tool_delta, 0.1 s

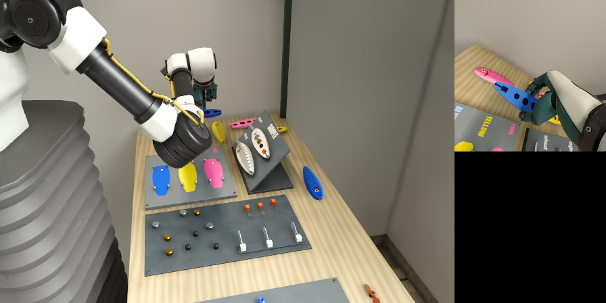R -104 524 1079, 0 100 -1, -8 1 100, 37, tips 15 11 124, 24 63 126, 7 64 126, -10 42 56, -22 42 51. Base. Camera 646, -2 53 85, 100 4 0

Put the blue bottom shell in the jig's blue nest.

R541496510500500467485t501518498i499491498m499492497r500500500l501500501 B500500500
